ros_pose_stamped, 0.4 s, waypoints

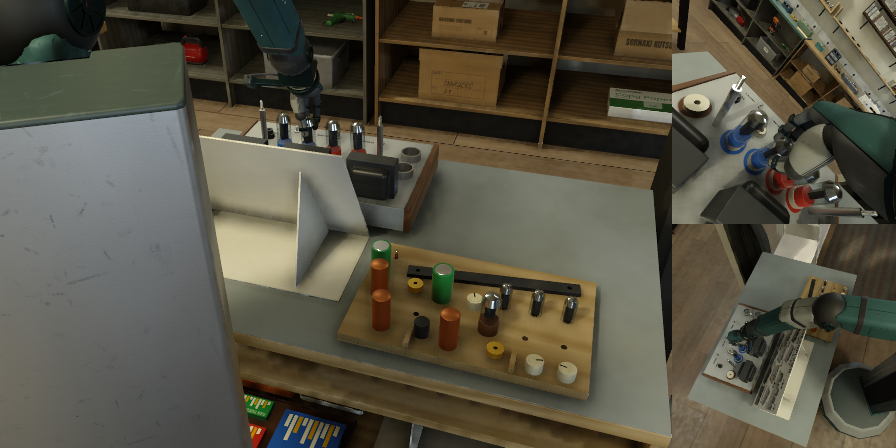R 702 -300 141, 1 -1 -100, 90 -44 2, 21, tips 16 30 123, 25 65 125, 6 65 124. Base. Camera -492 -138 767, 80 -14 -59, -20 -98 -3
pose: {position: {x: 0.7017, y: -0.2996, z: 0.1413}, orientation: {x: 0.848, y: 0.530, z: 0.003, w: 0.008}}
gripper: {position: 0.0205}
thumb: {thumb_x: 0.0157, thumb_y: 0.0297, thumb_z: 0.1232}
index: {index_x: 0.0253, index_y: 0.0653, index_z: 0.1250}
middle: {middle_x: 0.0061, middle_y: 0.0650, middle_z: 0.1240}
base: {forward: 0.0000, left: 0.0000, turn_left: 0.000}

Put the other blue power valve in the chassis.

pose: {position: {x: 0.7004, y: -0.2987, z: 0.1302}, orientation: {x: 0.847, y: 0.531, z: -0.001, w: 0.002}}
gripper: {position: 0.0055}
thumb: {thumb_x: 0.0197, thumb_y: 0.0654, thumb_z: 0.1068}
index: {index_x: 0.0210, index_y: 0.0453, index_z: 0.1180}
middle: {middle_x: 0.0055, middle_y: 0.0473, middle_z: 0.1163}
base: {forward: 0.0002, left: 0.0000, turn_left: 0.000}
